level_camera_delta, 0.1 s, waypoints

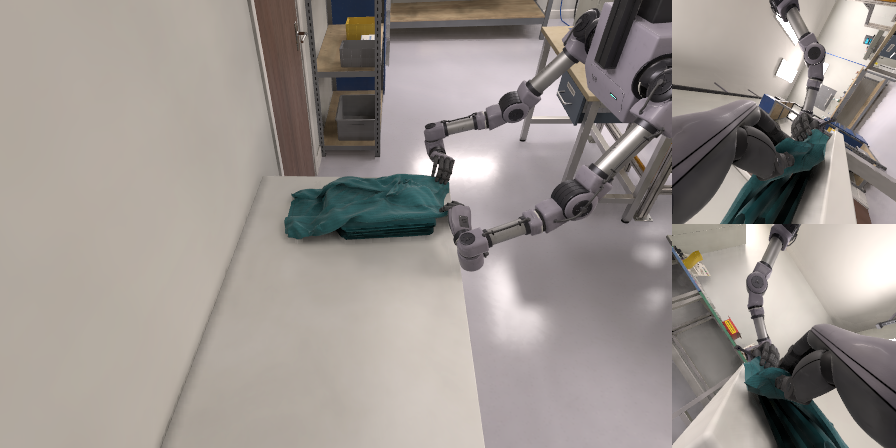R 334 1014 1320, -26 47 -85, 28 -80 -53, 0, tips 15 43 122, 21 56 125, 5 56 125, -11 50 122, -29 51 109. L 329 1014 1145, -30 47 83, -26 80 -54, 0, tips 15 -40 123, 21 -55 126, 5 -54 126, -11 -49 122, -28 -49 109. Base. Camera 1868, -4 67 74, 100 6 0

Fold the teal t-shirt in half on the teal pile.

R511474502503501489500t506537477i498475488m500486493r500499499l500500500 L513475497499499495500t506459475i498526487m500514493r500502499l500499500 B500500500
